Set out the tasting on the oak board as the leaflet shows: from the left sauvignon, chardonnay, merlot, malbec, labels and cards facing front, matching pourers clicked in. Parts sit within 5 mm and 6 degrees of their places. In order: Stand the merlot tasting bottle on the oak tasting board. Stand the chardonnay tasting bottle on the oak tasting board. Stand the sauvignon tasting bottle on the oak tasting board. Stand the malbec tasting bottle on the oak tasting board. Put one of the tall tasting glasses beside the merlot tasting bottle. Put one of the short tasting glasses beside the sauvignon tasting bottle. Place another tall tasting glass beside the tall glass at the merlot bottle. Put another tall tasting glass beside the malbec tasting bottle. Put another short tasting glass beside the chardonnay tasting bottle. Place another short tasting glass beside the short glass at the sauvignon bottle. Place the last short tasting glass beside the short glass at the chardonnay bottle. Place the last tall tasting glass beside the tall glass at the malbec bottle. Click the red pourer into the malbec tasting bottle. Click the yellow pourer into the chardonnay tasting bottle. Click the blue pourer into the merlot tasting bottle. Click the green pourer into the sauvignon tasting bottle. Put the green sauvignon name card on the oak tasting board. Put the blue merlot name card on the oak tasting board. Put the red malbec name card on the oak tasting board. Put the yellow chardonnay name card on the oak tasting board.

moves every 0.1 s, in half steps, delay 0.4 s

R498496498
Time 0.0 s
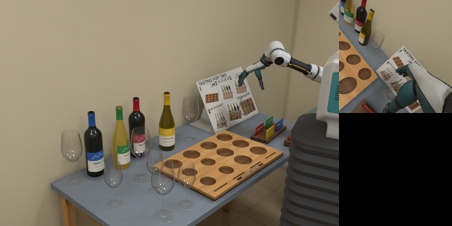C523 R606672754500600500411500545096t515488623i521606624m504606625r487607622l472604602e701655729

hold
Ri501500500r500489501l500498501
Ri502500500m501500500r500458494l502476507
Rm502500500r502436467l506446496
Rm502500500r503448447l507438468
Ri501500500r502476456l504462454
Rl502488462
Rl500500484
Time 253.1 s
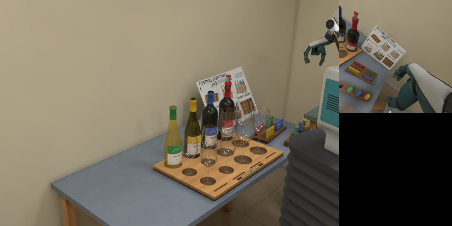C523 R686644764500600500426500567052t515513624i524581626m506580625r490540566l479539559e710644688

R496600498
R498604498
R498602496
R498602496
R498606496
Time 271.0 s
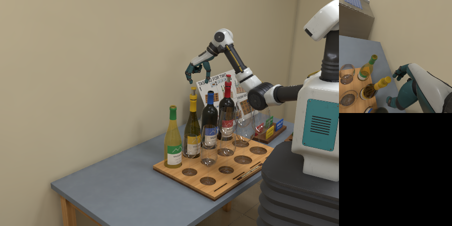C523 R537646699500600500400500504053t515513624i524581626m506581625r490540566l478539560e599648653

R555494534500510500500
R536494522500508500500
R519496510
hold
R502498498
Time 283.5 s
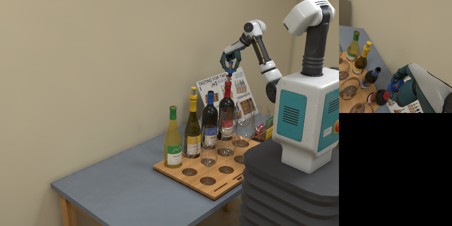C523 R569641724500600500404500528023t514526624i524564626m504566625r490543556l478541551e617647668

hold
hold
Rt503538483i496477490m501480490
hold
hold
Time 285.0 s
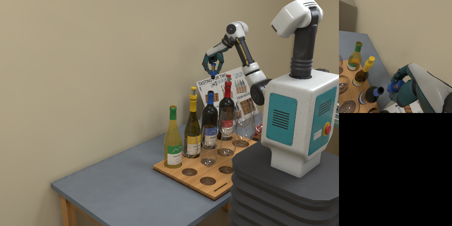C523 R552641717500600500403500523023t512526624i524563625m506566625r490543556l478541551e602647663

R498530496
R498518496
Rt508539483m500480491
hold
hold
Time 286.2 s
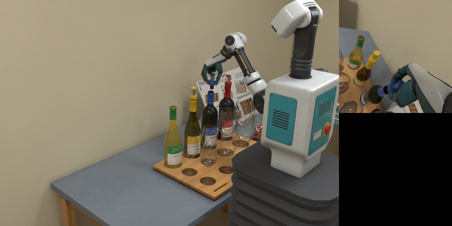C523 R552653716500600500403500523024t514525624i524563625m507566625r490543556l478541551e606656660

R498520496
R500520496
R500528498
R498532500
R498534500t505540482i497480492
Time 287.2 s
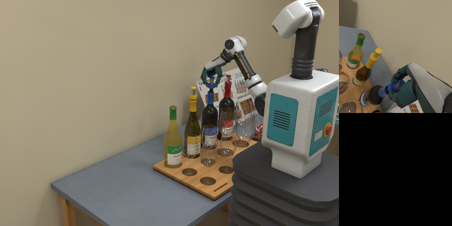C523 R551657716499600502403498523023t515525624i524563625m506565624r490543556l478541551e607658659

R498490500
R498480498
R498474496
R501478494
hold
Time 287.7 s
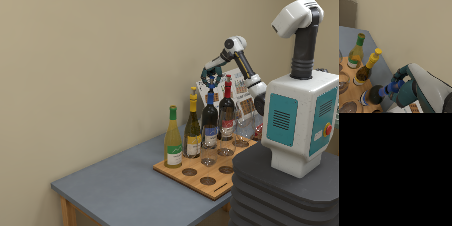C523 R551657716499600501403499523023t515526624i524563625m506565624r490543556l478541551e606658659

hold
hold
hold
R498500496
R499502494
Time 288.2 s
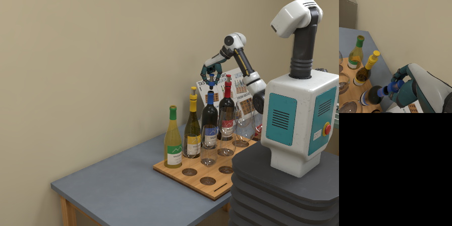C523 R551653716500600500403500523023t515526624i524563625m506565625r490543556l478541551e605656660

R499508494
R500514496
R500518496
R500520498
R500520498
R500528498
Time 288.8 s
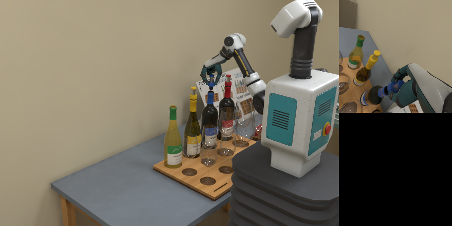C523 R551655716500600500403500523023t515526624i524563625m506565625r490543556l478541551e605656660

R500532498
R500534500
hold
hold
hold
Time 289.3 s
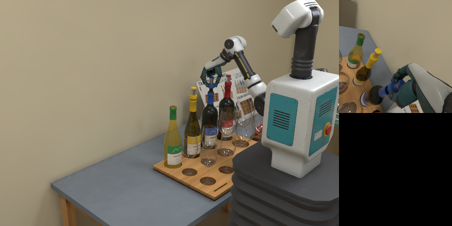C523 R551657716499600502403498523023t514526624i524563625m506565624r490543556l478541551e606658659

R500526500
R500518500
R500504500
R498490500
R498480498
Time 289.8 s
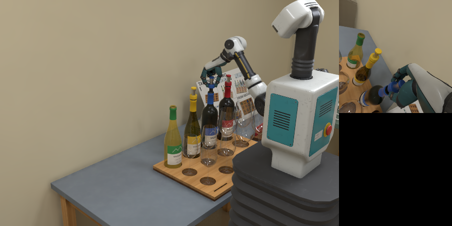C523 R551657716499600502403498523023t514526624i524563625m506565624r490543556l478541551e606658659

R498474496
R501478494
hold
hold
hold
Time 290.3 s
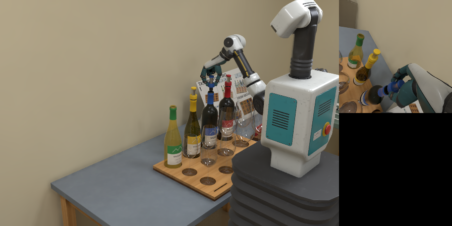C523 R551655717500600500403500523023t515526624i524563625m506565625r490543556l478541551e605657660

hold
R500500496
R501502494
R501508494
R499514494
R498520496
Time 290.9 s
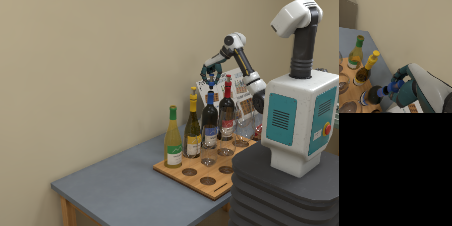C523 R551654716500600500403500523023t515526624i524563625m506565625r490543556l478541551e605655660

R500520496
R502520498
R500528498
R500532498
R500534498
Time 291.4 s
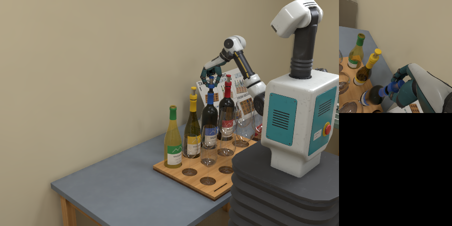C523 R551657716499600501403499523023t515526624i524563625m506565625r490543556l478541551e606658659

R500534500
hold
hold
R500528500
R500520500
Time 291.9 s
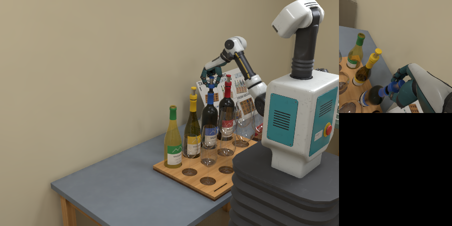C523 R551657716498600502403498523023t514526624i524563625m506566624r490543556l478541551e607658659

R500510502
R500498502
R500490500
R500484498
hold
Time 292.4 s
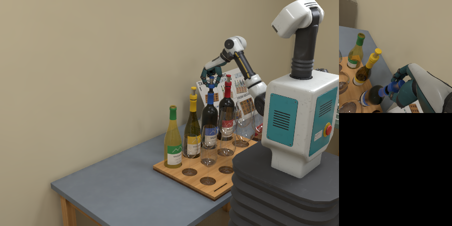C523 R551657716499600501403499523023t514526624i524563625m506566624r490543556l478541551e606658659

hold
hold
hold
R498496498
hold
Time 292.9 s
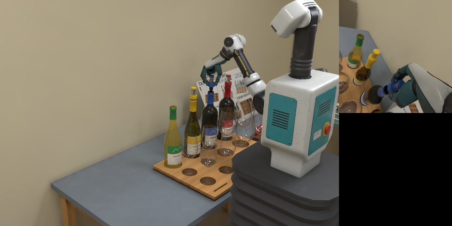C523 R551655717500600500403500523023t515526624i524563625m506565625r490543556l478541551e605656660

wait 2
R500500496
R500504496
R500510498
R500514498
R500514496
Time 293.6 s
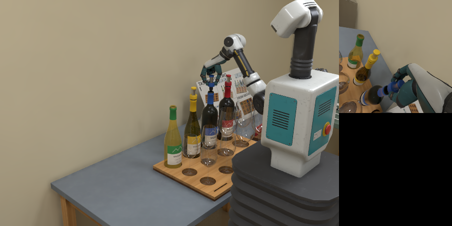C523 R551655717500600500403500523023t515526624i524563625m506565625r490543556l478541551e605656660

R500508496
hold
Rt504539483
hold
hold
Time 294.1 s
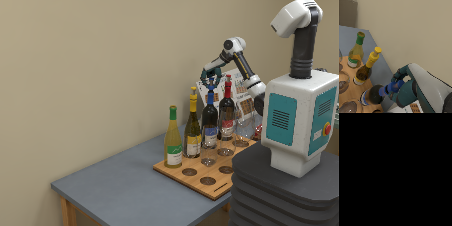C523 R551659717500600500403500523023t515526624i524563625m506565625r490543556l478541551e606658659

R500504496
R500512496
R500516498
R500514498
R500512496
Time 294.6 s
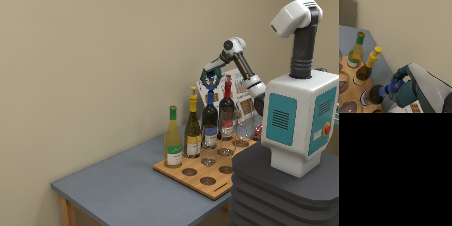C523 R551659717500600500403500523023t514526624i524563625m506566625r490543556l478541551e606658659

R500516496
R500522498
R500526498
R500528498
hold
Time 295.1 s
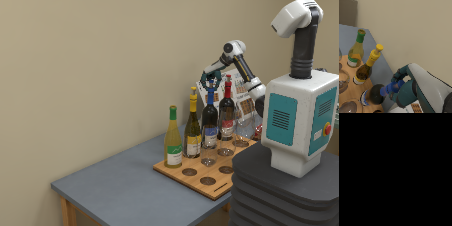C523 R551662717499600501403499523023t514526624i524563625m506566625r490543556l478541551e607660658

R500518498
R500508498
R500502498
R500496498
R500494498
hold
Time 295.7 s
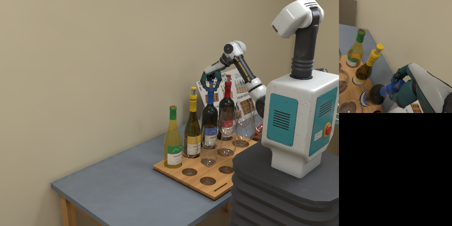C523 R551662716499600502403498523023t514526624i524563625m506566624r490543556l478541551e608660658

hold
R500506496
R500514496
R500522496
R500528498
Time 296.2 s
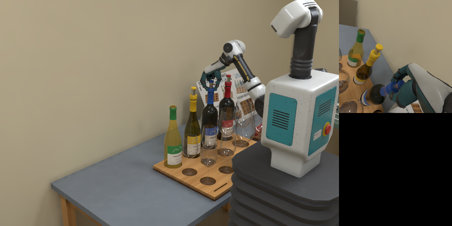C523 R551662717500600500403500523023t514526624i524563625m506566625r490543556l478541551e607660658

R500530498
R500528498
R500518500
R500508498
R500500498
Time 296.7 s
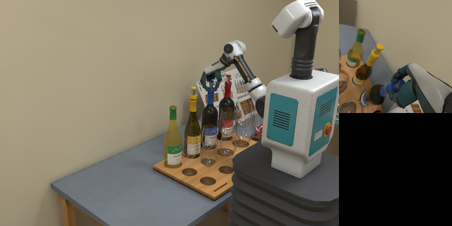C523 R551662716498600502403498523023t514526624i524563625m506566624r490543556l478541551e608661658

R500494498
R500492498
hold
hold
R500492496
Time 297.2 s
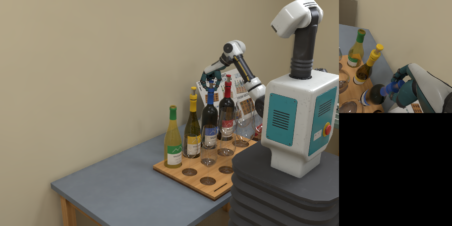C523 R551662717500600501403499523023t514526624i524563625m506566625r490543556l478541551e607660658

R500490496
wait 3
Rt502521494i498490497m500490497
Rt500499500i500499500m500499500
Rt500498500i500502500m500502500
Rt500497500i500504500m500504500
Rt500492500i500511500m500510500r500499502l500499501
Rt501487500i500518500m500515500r500498506l500498505
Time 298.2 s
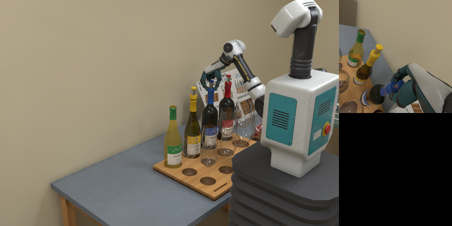C523 R551662717500600500403500523024t514525624i524563625m506566625r490543556l478541551e607660658

Rt501490500i499513500m500510500r500499504l500499504
Rt501496500i499506500r500499503
Rr500499505l501499504
Rl501499504
R500492496r500500504l501499504
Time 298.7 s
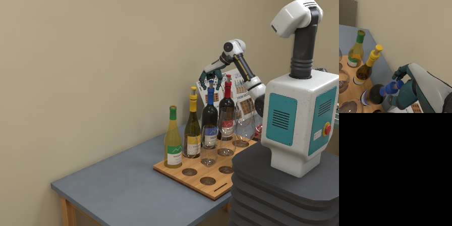C523 R551661717500600501403500523049t514514624i524578626m506579625r490541559l478540554e607659658

R500484496r500500502
R500468496
R500450498
R510442503500502500500
R525442513500504500500
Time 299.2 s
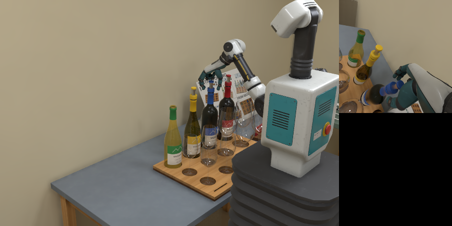C523 R551661717500600500403500523053t515513624i523581626m506581625r490540565l479539559e607659658

R545450527500508500500
R566456541500512500500
R579468551500514500500
R585476555500516500500
R585482555500516500500
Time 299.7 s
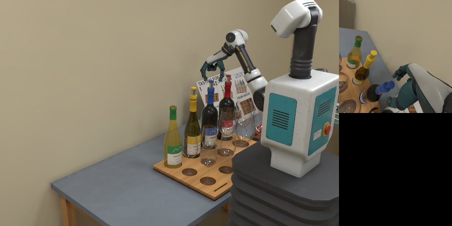C523 R554649719500600500403500525053t515513624i523581626m506581625r490540566l479539559e606653662

R585486555500516500500
R577490548500514500500
R566492541502512500500
R549494529502508500500
R532496519500506498500
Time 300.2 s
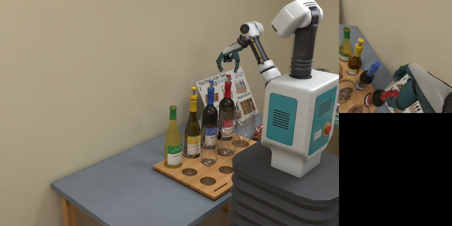C523 R574643733500600500407500537053t515513624i523581626m506581625r490540566l479539559e619645669

R519496510500504498500
hold
hold
hold
hold
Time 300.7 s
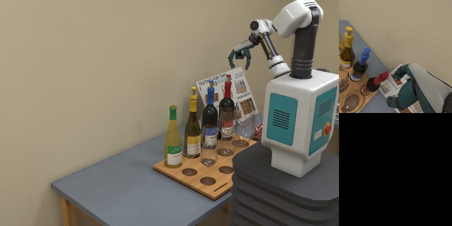C523 R588642742500600500410500544053t515513624i523581626m506581625r490540566l479539559e628640671

hold
B497496494
B493489483
B488482473
B483477464
B479472457
B478470454
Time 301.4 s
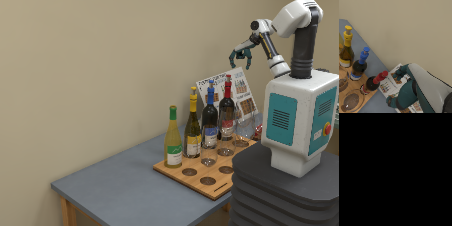C523 R589642742501600500411500545053t515513624i523581626m506581625r490540566l479539559e629640671

B478470454
B480474458
B483477464
B488483473
B493490484
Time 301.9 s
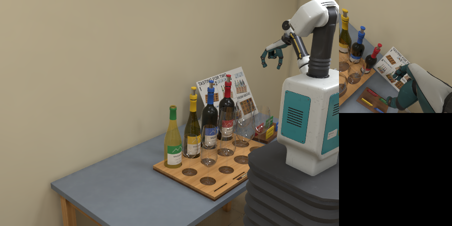C523 R633642745500600500418500557053t515513624i523581626m506581625r490540566l479539559e662640668

hold
hold
hold
hold
hold
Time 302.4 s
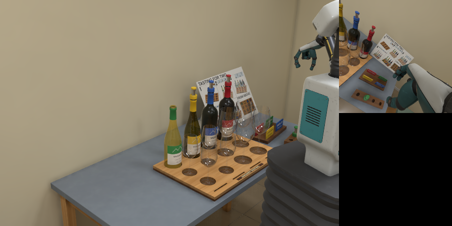C523 R668642741500600500425500567053t515513624i523581626m506581625r490540566l479539559e687640663

hold
hold
hold
hold
R498504496
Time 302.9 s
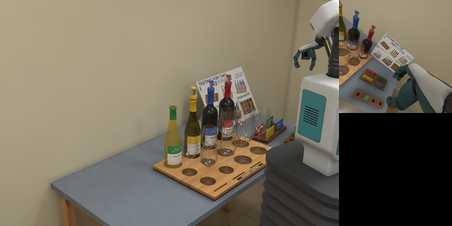C523 R667642741500600500425500567053t515513624i523581626m506581625r490540566l479539559e687640663

R500518496
R502538496
R500558496
R500578496
R498594496
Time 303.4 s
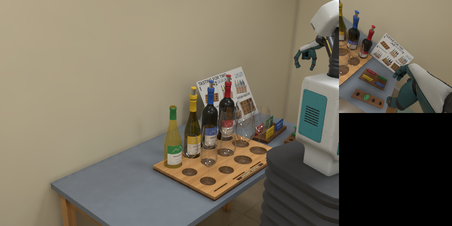C523 R667643741500600500425500567053t515513624i523581626m506581625r490540566l479539559e687640663

R500602496
R498602496
R500602496
R498604496
R498602496
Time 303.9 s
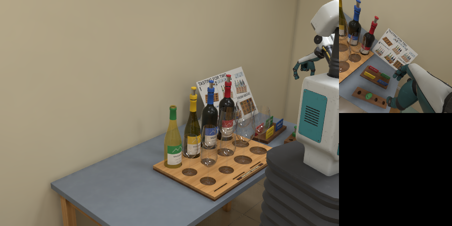C523 R668660741500600500425500567053t515513624i523581626m506581625r490540566l479539559e692649657

R498602496
R500602496
R500600498
R500586498
R498572496
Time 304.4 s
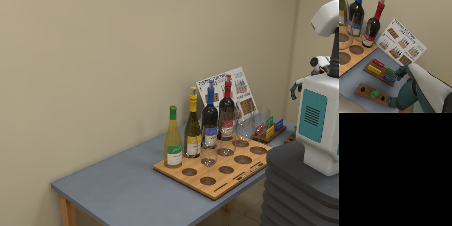C523 R667687741500600500425500567053t515513624i523581626m506581625r490540566l479539559e695660650

R498546496
R498528496
R498510498
hold
hold
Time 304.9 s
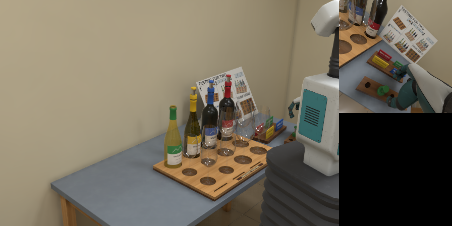C523 R668711741500600500425500567053t515513624i523581626m506581625r490540566l479539559e691666647

hold
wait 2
R500506496
R500520496
R498542496
R496554498
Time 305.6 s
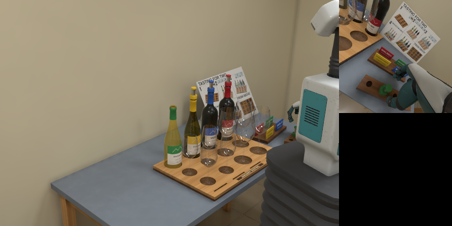C523 R667716741500600500425500567053t515513624i523581626m506581625r490540566l479539559e690667647

R496556498
R498546496
R498530496
R500518496
hold
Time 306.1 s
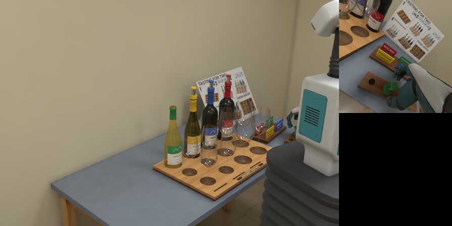C523 R667725741500600500425500567053t515513624i523581626m506581625r490540566l479539559e687667647

hold
hold
R498496496
hold
hold
